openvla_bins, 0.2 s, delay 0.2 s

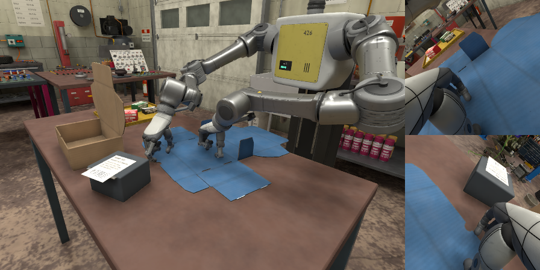R -141 75 804, 7 88 47, -60 41 -68, 29, tips 15 20 123, 16 84 123, 6 47 80, -11 43 72. L 34 66 840, -4 92 40, 55 35 -76, 29, tips 15 -19 119, 17 -81 122, 6 -47 80, -11 -44 72. Base. Camera 383, 1 -93 -38

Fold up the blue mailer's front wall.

130 119 125 140 133 120 43 128 128 128 128 126 128 128 128 128 128 128 128 128 128 128 128 128 128 66 128 128 129 128 128 129 128 128 128 128 128 128 128 128 128
